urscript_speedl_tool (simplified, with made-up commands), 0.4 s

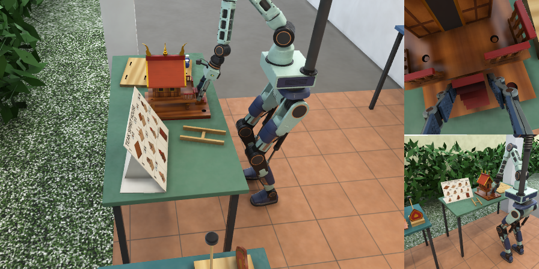R 21 1084 1686, -41 91 -5, -12 0 99, 64. Base. Camera 1903, 2 63 78, 100 -4 0

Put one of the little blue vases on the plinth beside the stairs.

speedl(in_tool([0.056, 0.002, -0.119, 0.00, 0.00, 0.00]), a=5)
rq_move(136)
set_base([0.000, 0.000, 0.000])
